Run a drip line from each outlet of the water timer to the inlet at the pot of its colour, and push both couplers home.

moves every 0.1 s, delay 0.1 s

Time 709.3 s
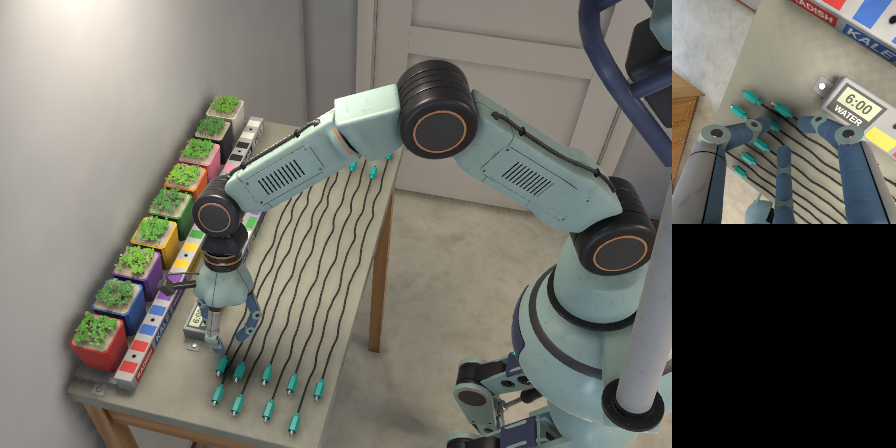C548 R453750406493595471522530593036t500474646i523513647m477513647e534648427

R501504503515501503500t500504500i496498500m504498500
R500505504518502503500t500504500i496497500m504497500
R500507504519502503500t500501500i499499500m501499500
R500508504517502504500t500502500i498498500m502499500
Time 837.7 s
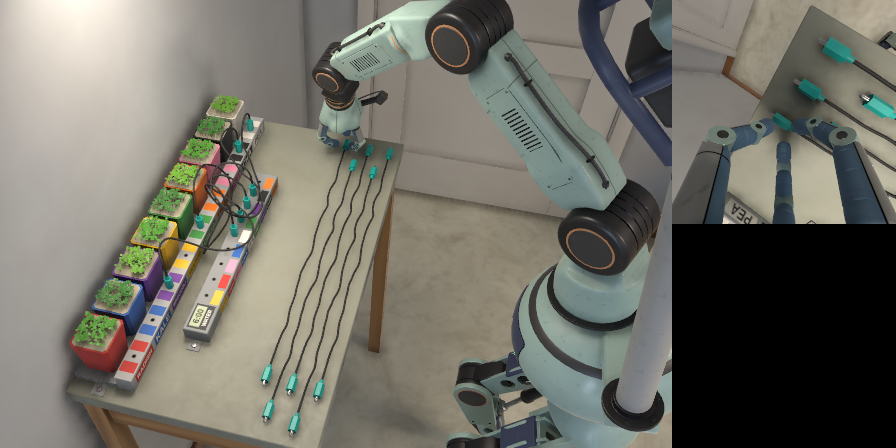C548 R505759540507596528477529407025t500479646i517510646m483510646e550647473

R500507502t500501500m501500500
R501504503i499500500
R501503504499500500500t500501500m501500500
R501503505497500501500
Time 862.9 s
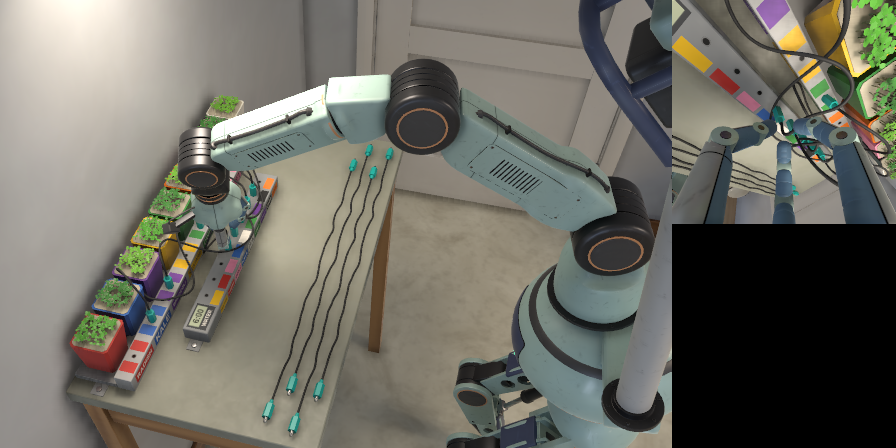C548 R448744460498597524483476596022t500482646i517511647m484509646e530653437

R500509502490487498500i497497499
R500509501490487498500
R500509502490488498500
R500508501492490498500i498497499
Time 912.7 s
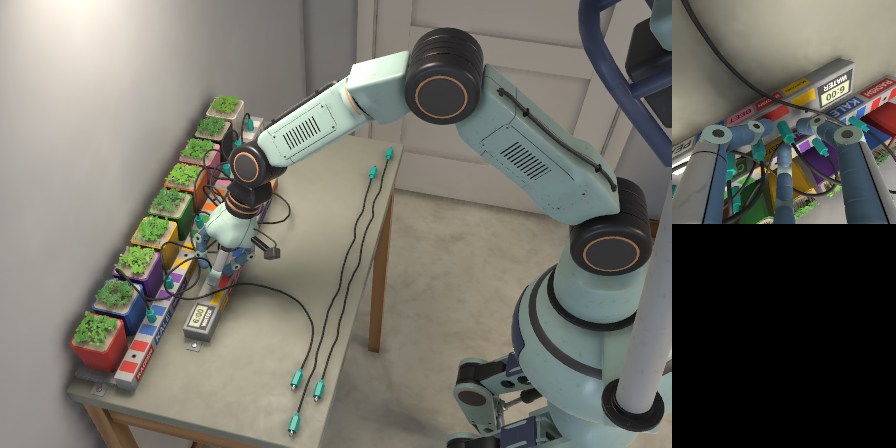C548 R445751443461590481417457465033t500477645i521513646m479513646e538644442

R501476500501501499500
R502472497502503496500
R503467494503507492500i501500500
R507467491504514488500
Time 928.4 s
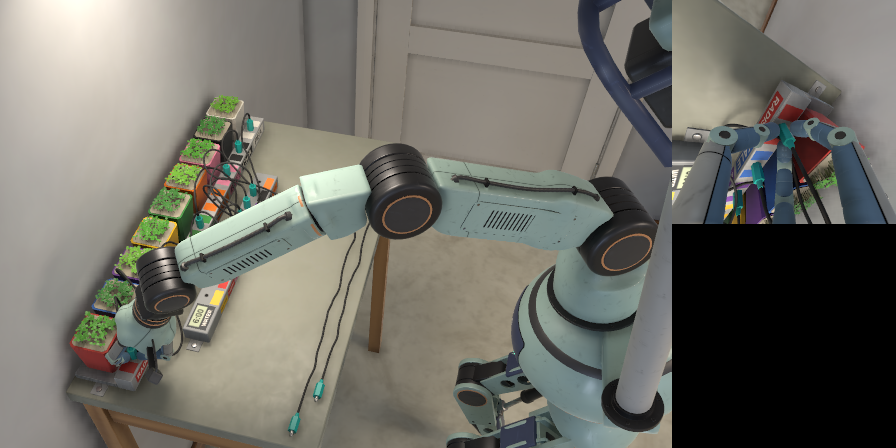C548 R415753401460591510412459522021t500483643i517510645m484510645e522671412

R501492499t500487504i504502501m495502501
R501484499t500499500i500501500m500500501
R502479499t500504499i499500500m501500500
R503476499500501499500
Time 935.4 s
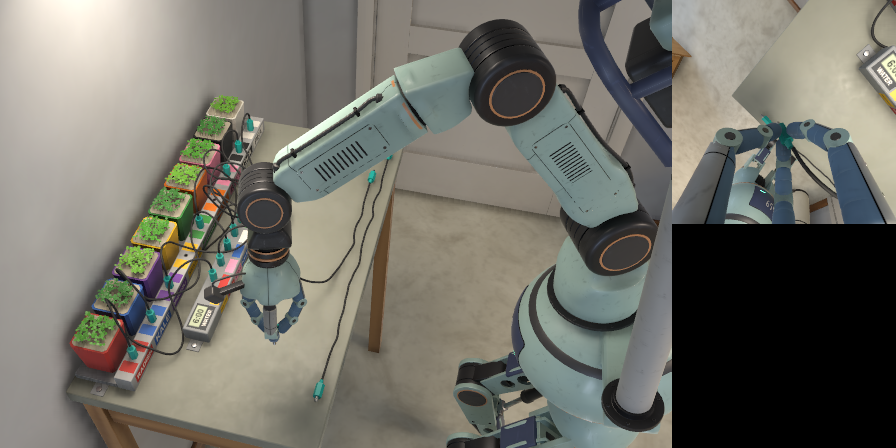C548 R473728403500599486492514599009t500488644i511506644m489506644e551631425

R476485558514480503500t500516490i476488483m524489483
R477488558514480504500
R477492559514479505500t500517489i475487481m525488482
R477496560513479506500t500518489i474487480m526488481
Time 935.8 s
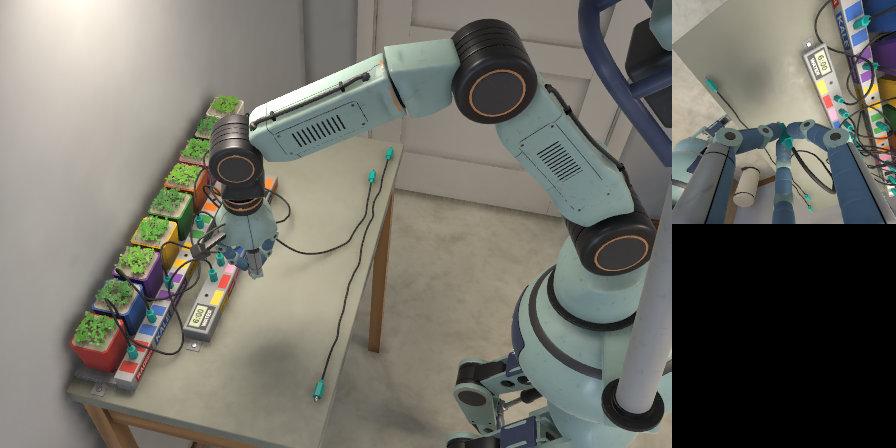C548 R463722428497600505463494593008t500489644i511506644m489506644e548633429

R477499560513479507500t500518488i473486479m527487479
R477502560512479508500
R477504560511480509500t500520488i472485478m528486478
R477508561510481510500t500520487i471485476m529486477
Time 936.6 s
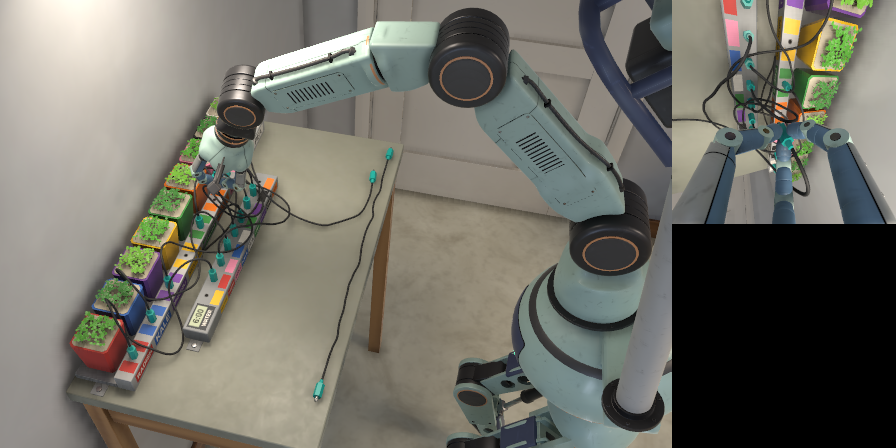C548 R443727480465591524427457553008t500489643i510506644m489506643e543640445

R488533533504490507500t500523484i467483471m532484472
R493529519502494504500t500524483i467483470m533484471
R497522508i466482469m534484470
R499512502501499501500t500525482i465482468m534483469
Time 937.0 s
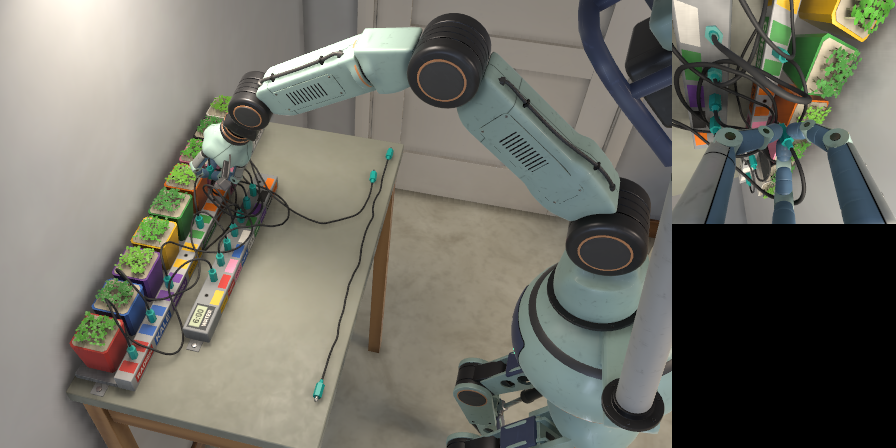C548 R439739493456587523424450542007t500490643i510506644m489506643e539646451

Ri465482467m535483468
Ri464481466m536482467
Rt500526481i464481465m536482466
hold
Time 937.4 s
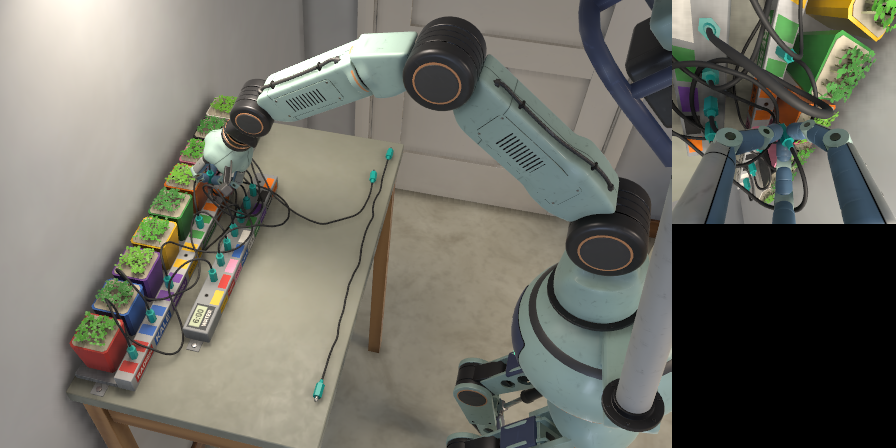C548 R438741493455586524424449541007t500490643i510506644m489506643e539646451

hold
R502502503497501496500
R505504507495502493500
R504508507496501493500
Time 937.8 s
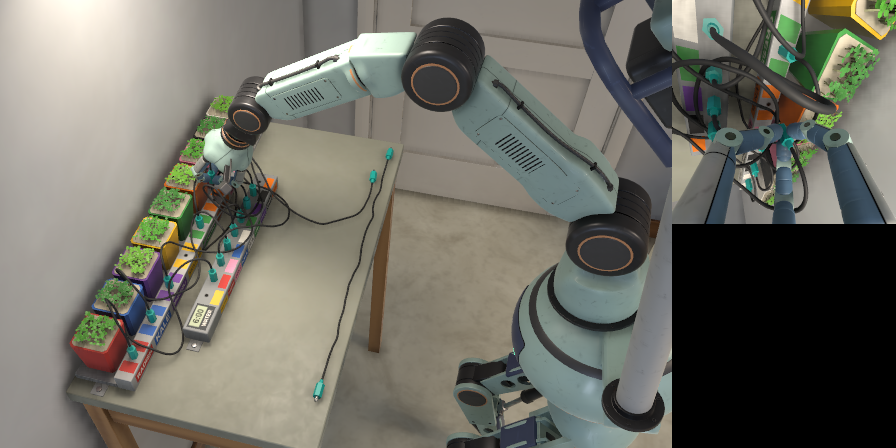C548 R440742494460589521422455544007t500490643i510506644m489506643e538648452

R503512504498500495500i463481464m537482465
R501514501499500498500
R500516500
R499514499
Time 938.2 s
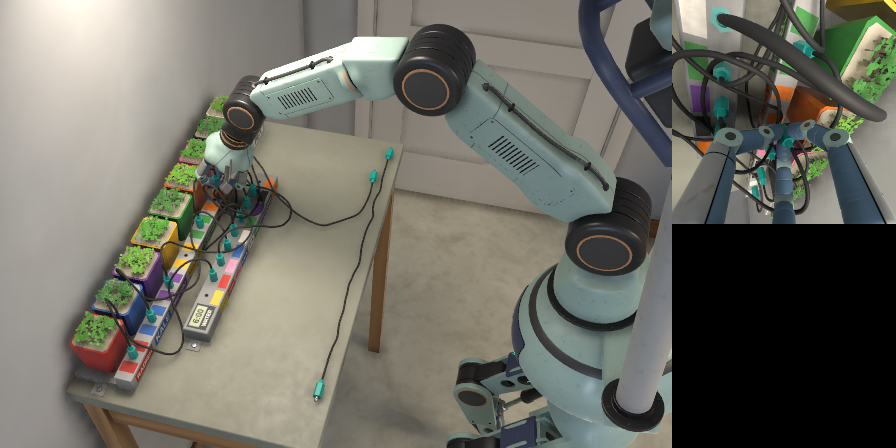C548 R440748495464591519421459545007t500490643i510506644m490506643e536652454

R498512497
R497507495t500527479i464479464m535480465
R495503494
R495501496
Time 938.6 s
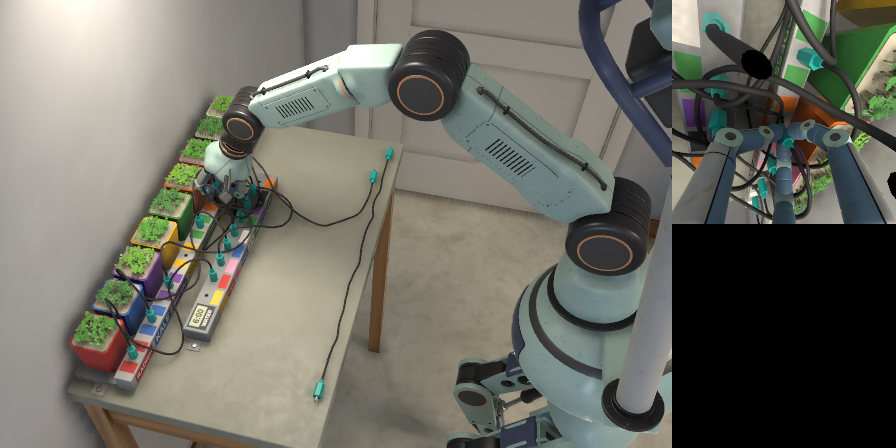C548 R439751493464591519421459545007t500490643i510506644m489506643e534654453

R497502497
R498504499
R499508500
R499513500
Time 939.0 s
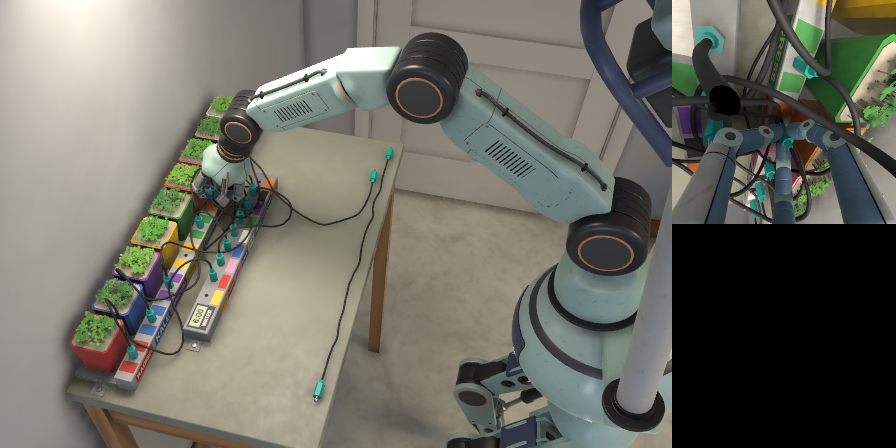C548 R439752492463591519421459545007t500490643i510506644m489505643e534654453

R499518500
R499522501
R499526501
R499524501t500525482m535479466
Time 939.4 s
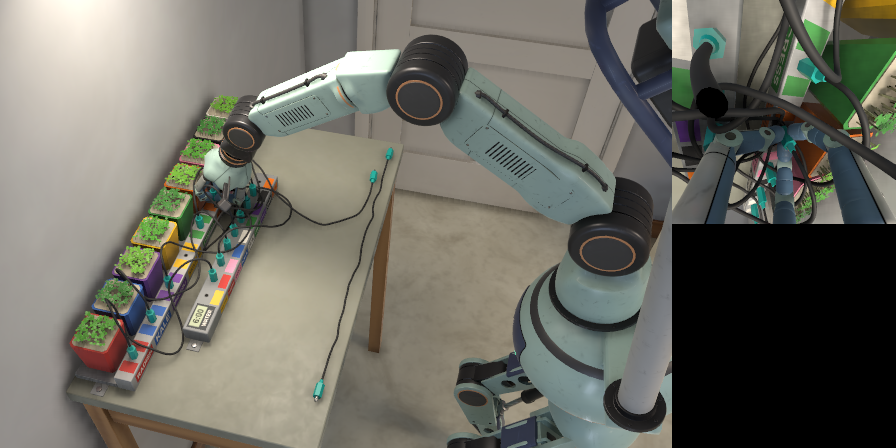C548 R439755492462591520421458545006t500494639i509508644m489508643e533656453

R498518501t500522485
R498512501
R498505501
R498502501
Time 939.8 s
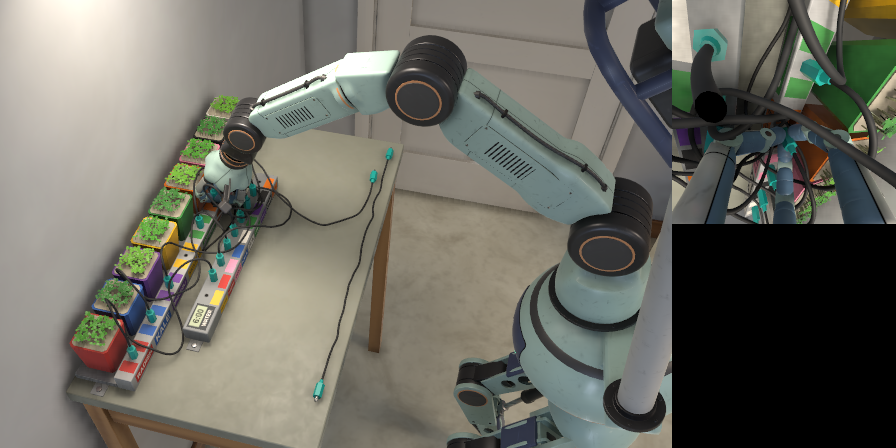C548 R439755492463591520421458545006t500493640i509508644m489507643e533655453

R499500501
hold
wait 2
Rt500521486i467480469m533481470
Rt500507496i483488486m518489487
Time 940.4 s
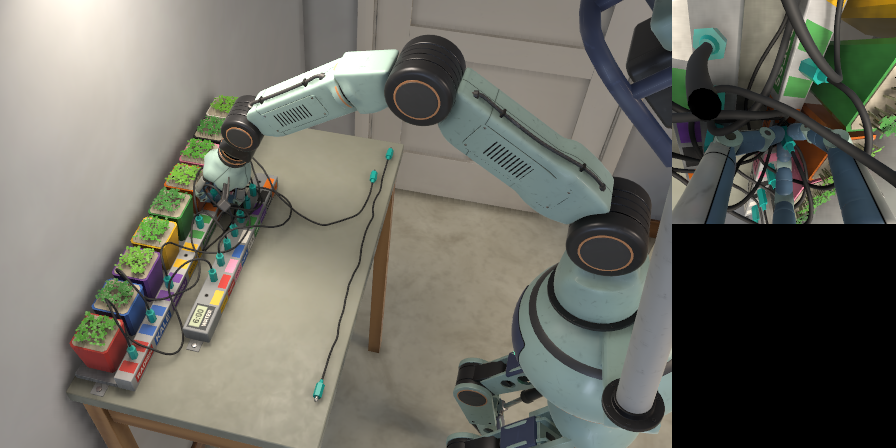C548 R439754492464591519421459545006t500492641i510507644m489507643e533655453

R499500501t500489504i504501500m497501500
R499499501t500482506i513506503m489506503
R499498500t500481506i514507503m487508503
R500497500t500480506i514509503m489507503
R500494499t500481506i512511503m492505502
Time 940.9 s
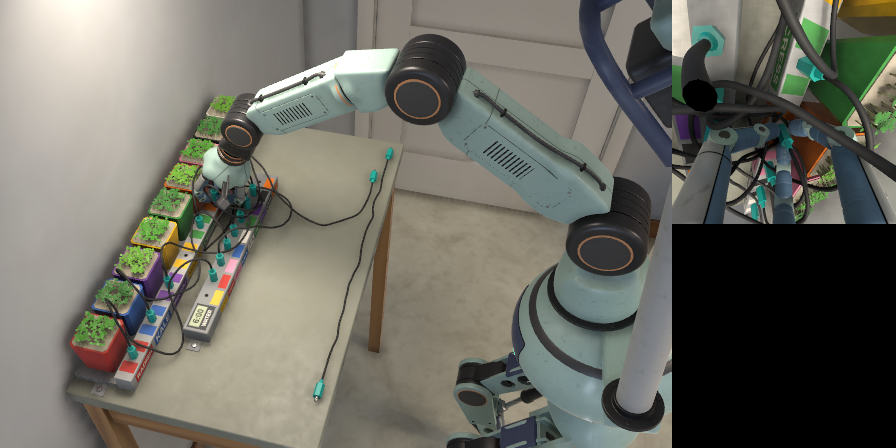C548 R439753492464591519421459545024t500483643i518506645m479512646e533654453

R500489500t500486503i509510502m499501500
R501486500i505508501m502499500
R501485500t500498500i503508501
R500490500t500501500i500507501
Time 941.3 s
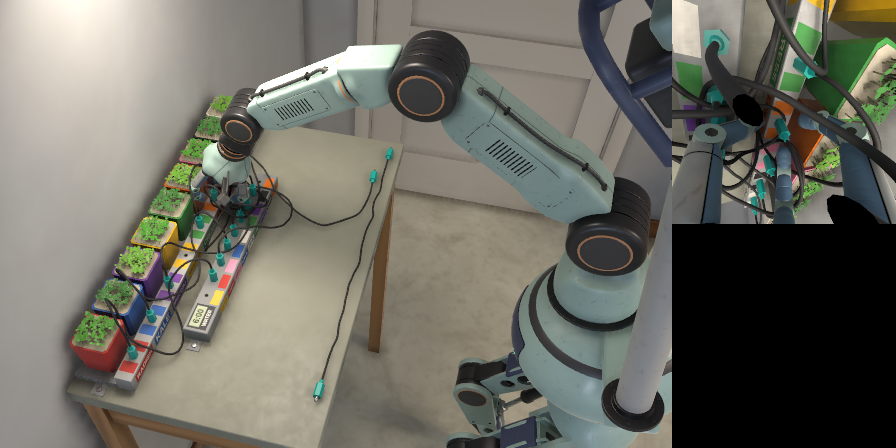C548 R439749492464591519420459544046t500465648i528512647m476514647e535653453

Rt500506499i498507501
Rt500508499i497507501
Rt500507499i496507500
Ri495508500
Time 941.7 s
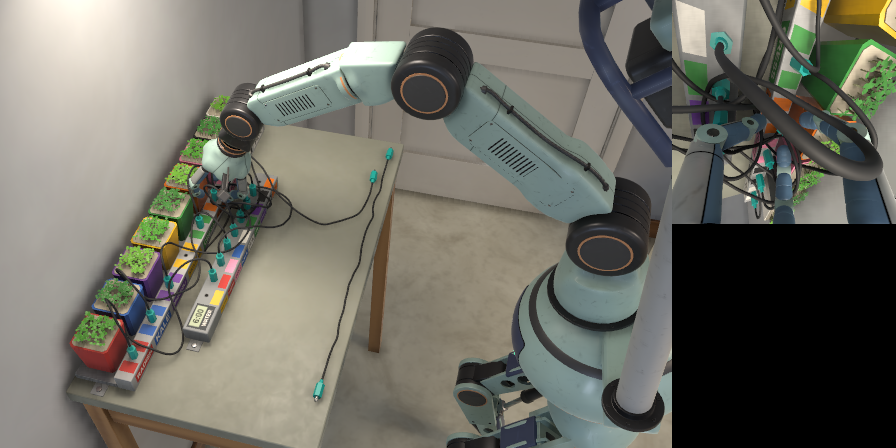C548 R439747492464591519420459544041t500471647i528512647m477513647e535651452

R499498502i495508500
Ri494508500
hold
R499499502t500507500i491502500m506497500
R498503503500500500500t500513500i487496500m511494500
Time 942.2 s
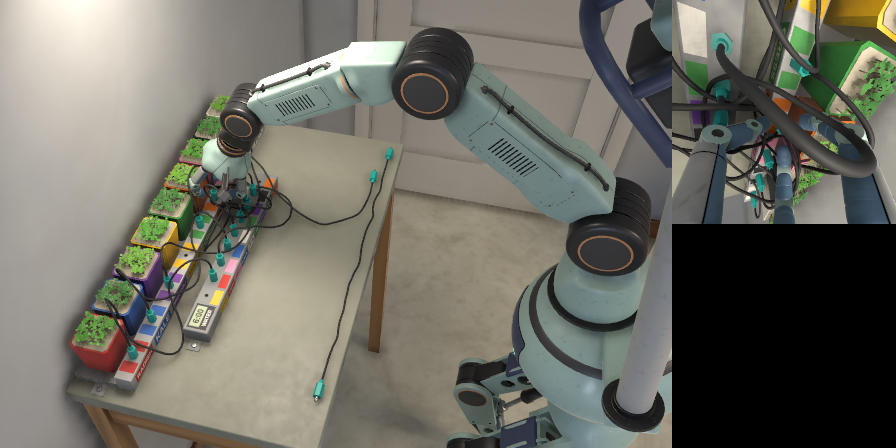C548 R439747492464591519420459544034t500476647i522512647m478513647e535651452

R497507503500498499500t500513500i488494500m511493500
R498510502t500505498i495496498m506497498
R499511501t500516492i481489488m520488488
R499509501i482490489
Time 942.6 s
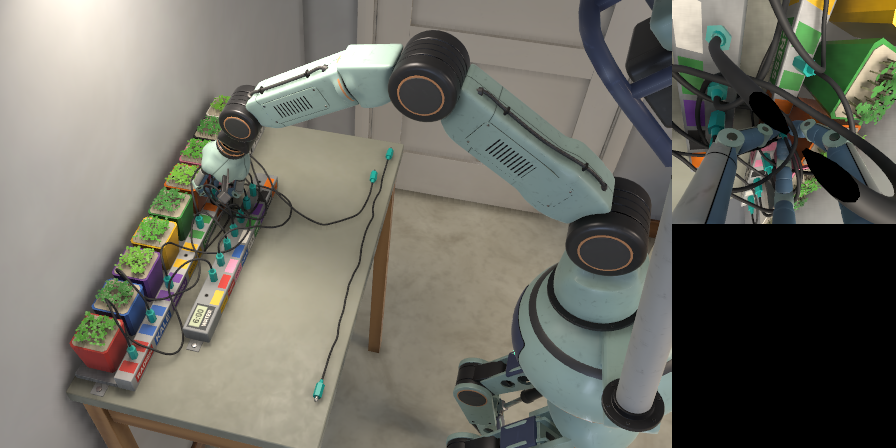C548 R439750492464592518419460542011t500487646i511507646m489507646e534653453

R498508501i486492492m515491491
R498509501t500508497i492495496m509493495
R498510501t500504499i496497498m505495498
R498511501
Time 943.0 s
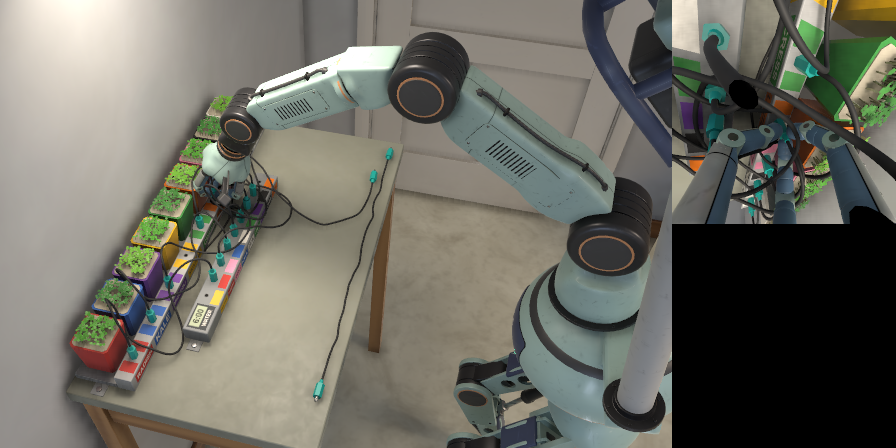C548 R439751492464591519419459543008t500490645i509507645m490508645e534654453

hold
Rt500505498i494495497m508493496
R498511500500500499500i493494496m509493495
Rt500506498i491493496m510492495
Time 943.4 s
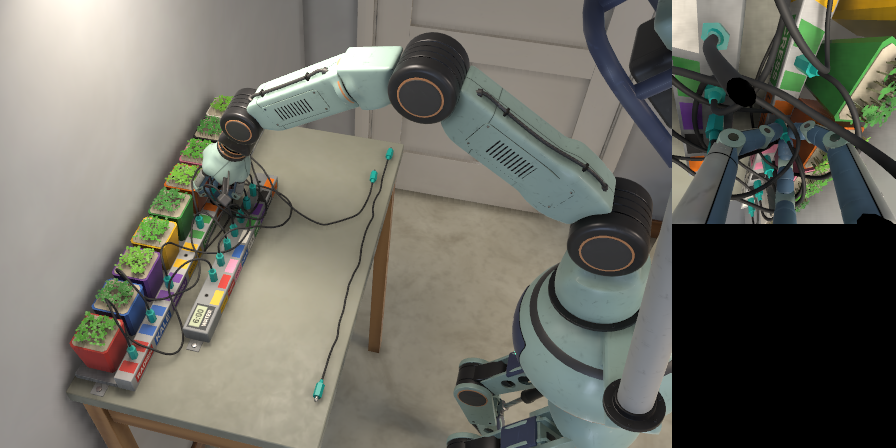C548 R439751492463591519419459542008t500490645i510508645m490509646e534654453

Rt500507497i490493495m511491494
R498510501i489492494m512491493
Rt500508496i488491493m513490492
hold
Rt500510495i486490492m514489491
Rt500511495i485490491m515488490
Ri485489490m516488489
Rt500509496i488492493m513490493
R498505501t500503499i496497498m504497498
R498501501t500499500i501501500m499501500
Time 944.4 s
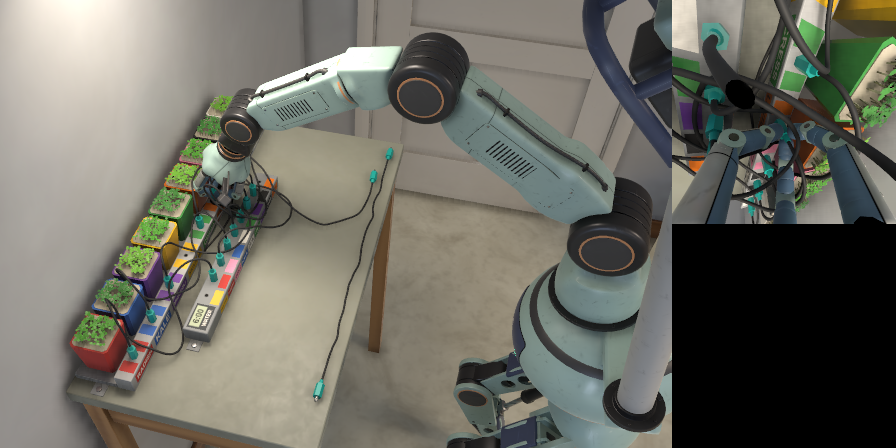C548 R439751492464591519419459542008t500490645i509508645m490509645e534654453

R498500501t500497500i503502500m497502500
Rt500496500i504503500m496502500
R499502500
R499503500m499501500
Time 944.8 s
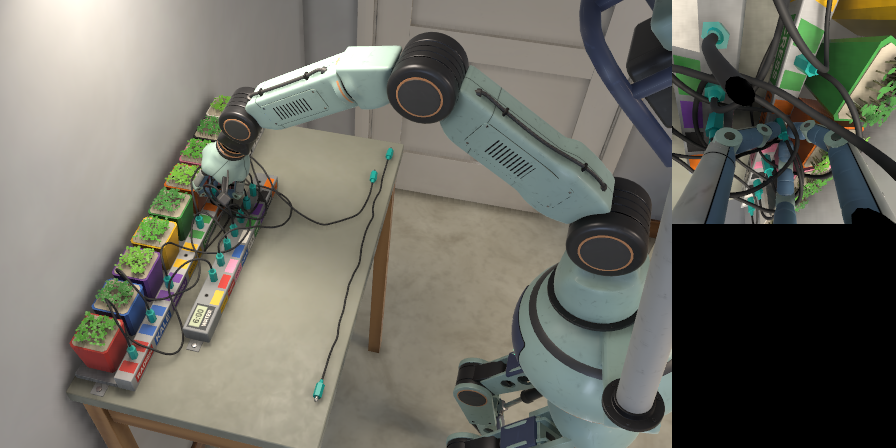C548 R439750493464591519419460542013t500486645i511507644m487510646e534654453

R499504500i504504502
R499505500i504505502
R498504500i504505502
R498503500
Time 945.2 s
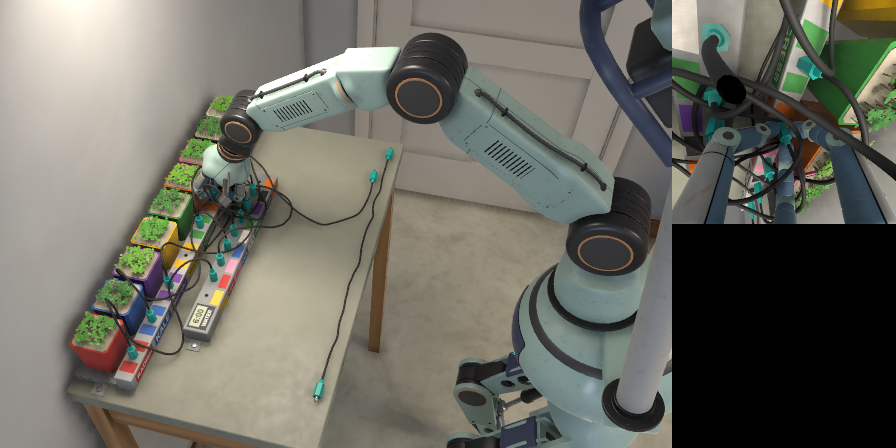C548 R439752492464591519419459542016t500485645i513508645m486511646e533654453

Ri504505502
Ri504506502
hold
hold
Ri504507502
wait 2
R498502501t500502501i500500502m501496501
R497503501i499499501
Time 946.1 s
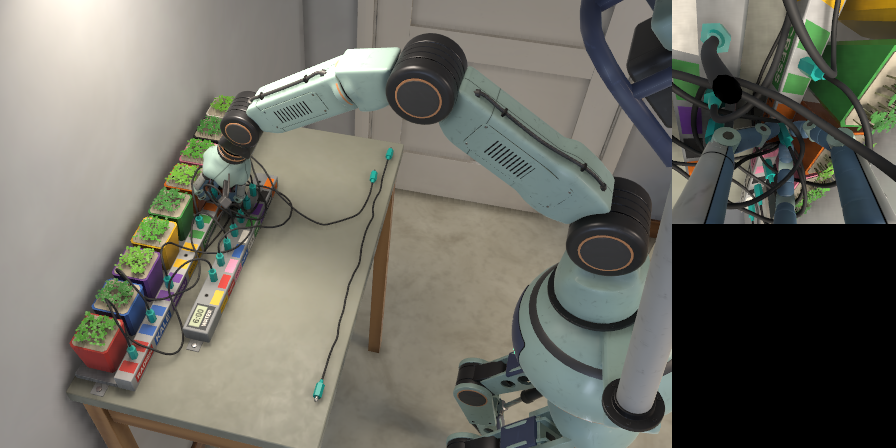C548 R439753492464591519419459542016t500486646i514508646m486510646e533655453

Rt500503501i498499501m502496501
Rt500498500i497499500m504497500
Rt500506498i493497497m508495496
Rt500521488i476487483m525486481
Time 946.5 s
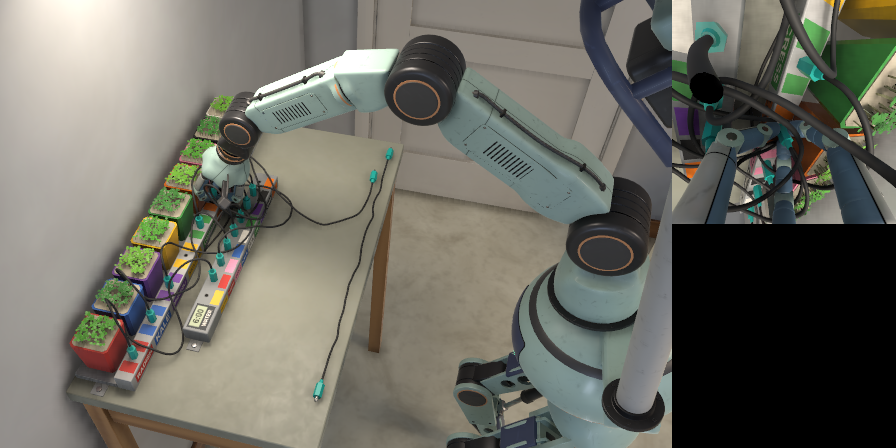C548 R438753493464591519419460542011t500486646i511506646m488507647e533655454

Rt500532478i464480466m537479464
R499501500t500534474i462479461m539477459
hold
R499500501i462479460
hold
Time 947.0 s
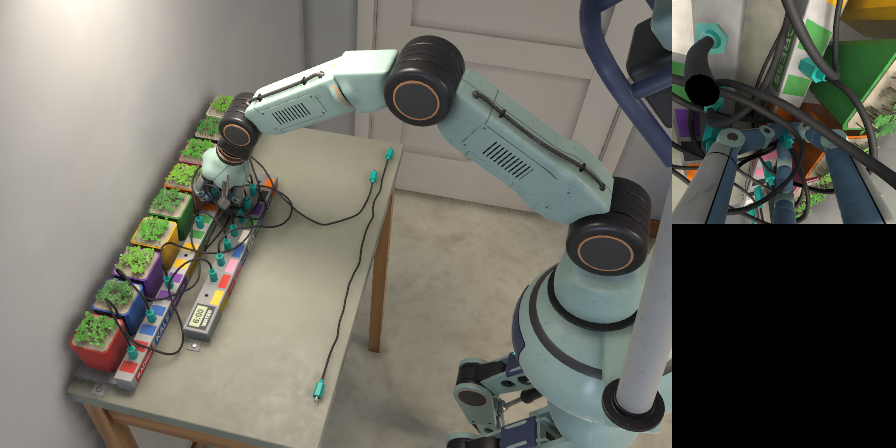C548 R438753492465592519419460543007t500490645i510506645m490507646e533655454

hold
R499495501
R499490501500499500500
R499486500501498500500
R499481500501498500500
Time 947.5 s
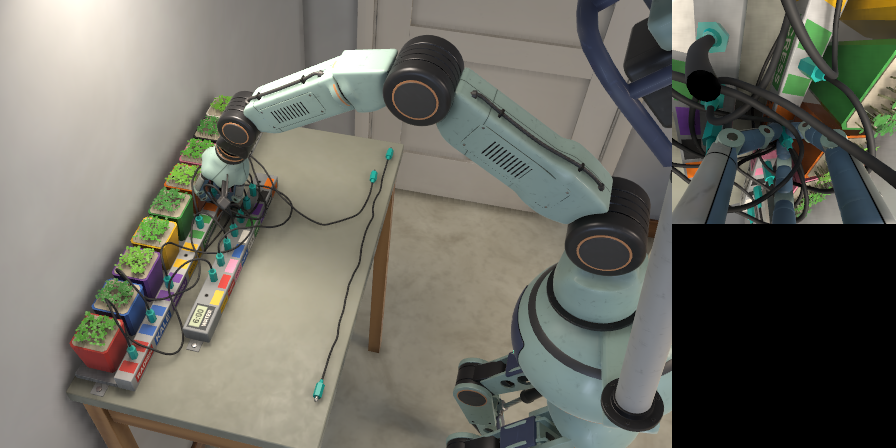C548 R438752492466592518418461541007t500489645i510505645m490506646e533655453

R499480500
R499488500500499499500
R499489500500499499500t500528480i467481468m535479467
R500488500500499499500t500524485i471483476m530482475
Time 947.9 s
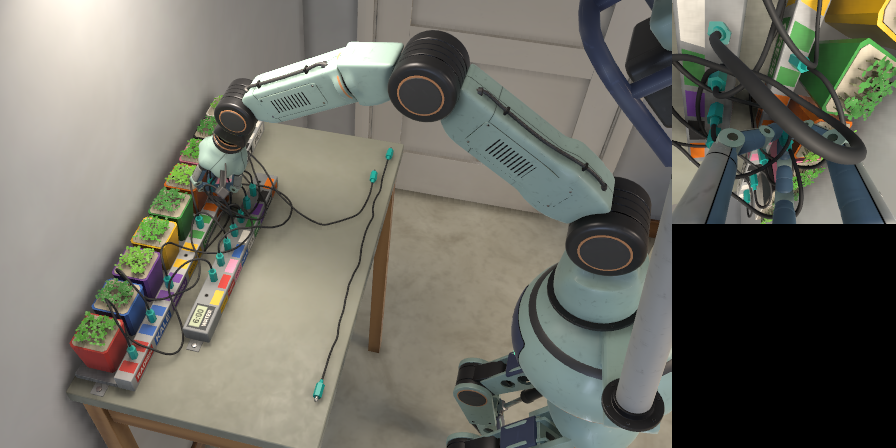C548 R438746492466592518417461540007t500490645i509506645m490506645e534653453

R501489500500499499500
R500491500
R500495500500499500500
R500498500
